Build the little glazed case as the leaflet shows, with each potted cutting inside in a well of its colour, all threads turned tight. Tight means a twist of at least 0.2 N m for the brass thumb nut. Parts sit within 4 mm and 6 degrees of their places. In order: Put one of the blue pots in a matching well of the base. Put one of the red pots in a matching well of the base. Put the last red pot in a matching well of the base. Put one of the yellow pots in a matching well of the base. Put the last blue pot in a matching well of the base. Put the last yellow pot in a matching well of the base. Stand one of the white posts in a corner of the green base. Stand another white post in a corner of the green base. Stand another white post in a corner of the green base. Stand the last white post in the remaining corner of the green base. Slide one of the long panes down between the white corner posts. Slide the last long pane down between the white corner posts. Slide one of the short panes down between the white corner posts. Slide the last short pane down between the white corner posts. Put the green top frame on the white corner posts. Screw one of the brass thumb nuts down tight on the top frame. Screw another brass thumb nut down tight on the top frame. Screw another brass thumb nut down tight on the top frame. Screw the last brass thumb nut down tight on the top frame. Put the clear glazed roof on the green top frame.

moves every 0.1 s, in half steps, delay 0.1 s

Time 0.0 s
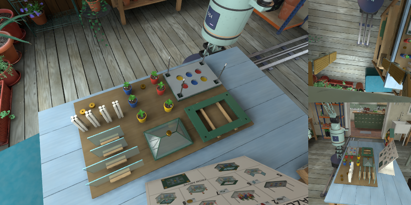C559 R424584465500600500539500408176e525448496

hold
B500500504
B500500516
B500500532
B500500548
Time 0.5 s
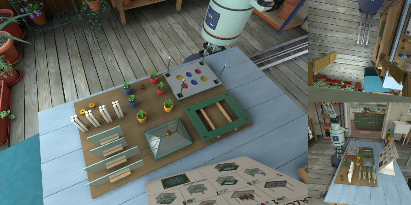C559 R426584456500600499543499410176e527448492

B500500560
B500500568
B500500572
B500500573
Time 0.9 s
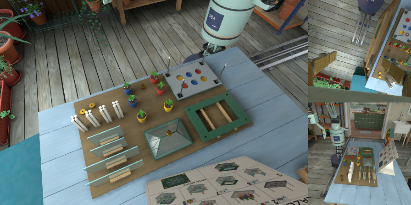C559 R444584419500600500559500420176e535448473

B500500569
B500500561
B500500548
B500500534
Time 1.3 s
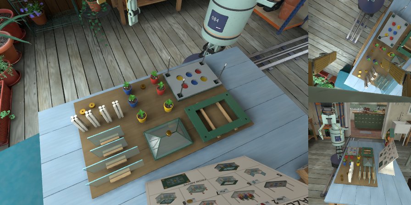C559 R467584388500600501573501432176e547448457

B500500518
hold
hold
hold
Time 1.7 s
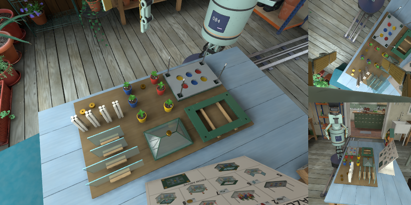C559 R471584383500600501575501434176e549448455

hold
R500504498500500500460
R496522489500496500460
R492546474500490500460
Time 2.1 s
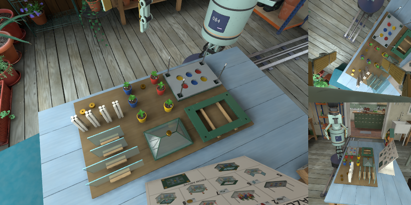C559 R471585382500600500576500435171e548449454

R486578459500482500460
R484600447500478500460
R481616440500476502460
R478620438498474502460
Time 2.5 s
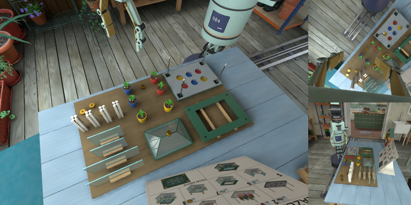C559 R468605372501600501585500447118e540461442

R481620440498474502460
R481616444496476501460
R488600460495484503467
R492580476495490503500
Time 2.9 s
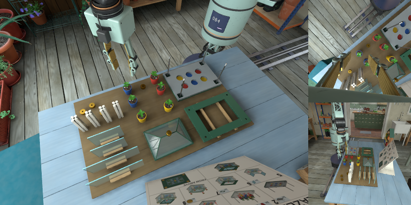C559 R464629361501600502592499461060e532478430

R496560489
R497546495
R500526500
hold
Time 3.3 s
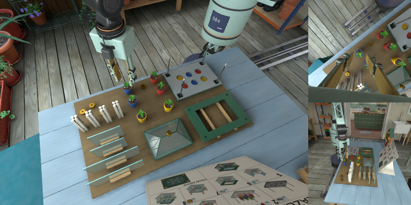C559 R464639359501600500593500463056e529484427

hold
hold
hold
hold
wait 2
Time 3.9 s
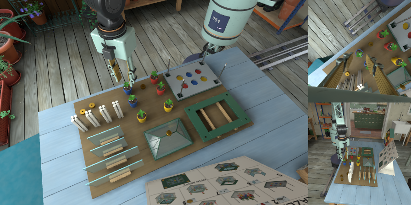C559 R464638359500600500593500463056e530483427

hold
R498524502
R497550504
R497566504
R500558502
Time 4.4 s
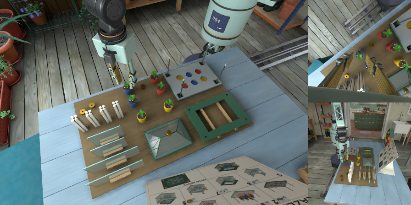C559 R463647360501600500593500463056e527488425

R500544500500500502500
R500532500
R500514500
R500504500
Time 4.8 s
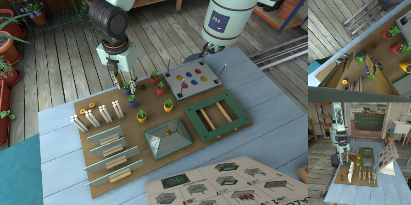C559 R463654360500600500593500463056e525492423

hold
R500500500500500500482
hold
R500500500
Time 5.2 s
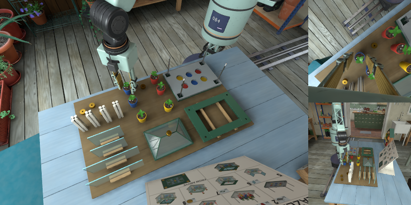C559 R463654360500600500593500463046e525492423

hold
hold
hold
R500476500
R502448500
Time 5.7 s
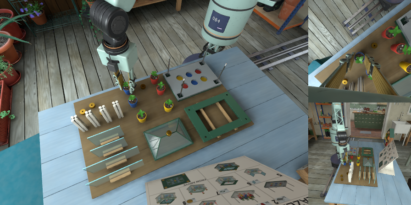C559 R463653360500600500593500463040e526491424

R510412504
R519392505
R537382512
R554384517
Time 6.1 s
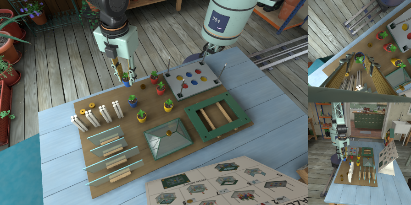C559 R467632361499600499593501463040e534476430

R577398523
R595416528
R610438532
R618456536
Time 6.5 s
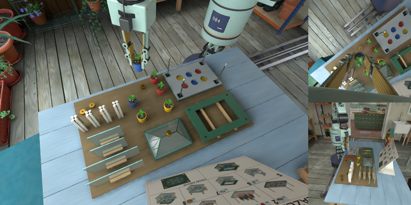C559 R486614367498600499593501463040e549458439

R626472537
R629484539
R629498539
R627508539
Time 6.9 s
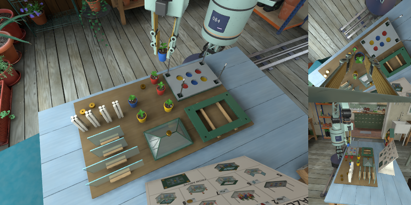C559 R512610375498600499593502463040e566445446

R625524539
R620540536
R600562531
R577580523
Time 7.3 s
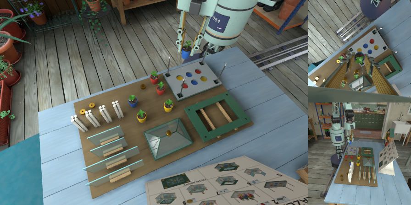C559 R536617383497600499593502463040e576441446

R546584516
R523578508
R506560503
R502546500
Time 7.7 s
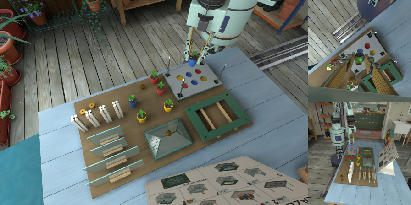C559 R542633385499600500593501463040e573447437

R500524500
hold
R500500500
R500500500
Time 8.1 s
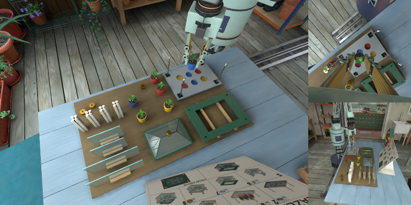C559 R542636385500600500593500463040e572449435

R500504500
R500518502
R502536502
R502550500
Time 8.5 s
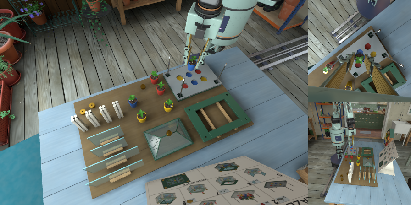C559 R542640385500600500593500463040e570451433

R502552500
R500540500
R500528500
R500518500
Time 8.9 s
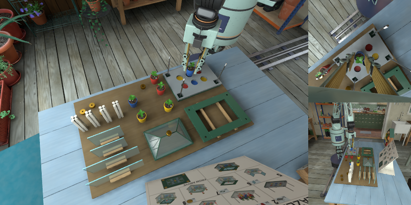C559 R542649385500600500593500463040e567457427

R500518500
R500510500
hold
hold
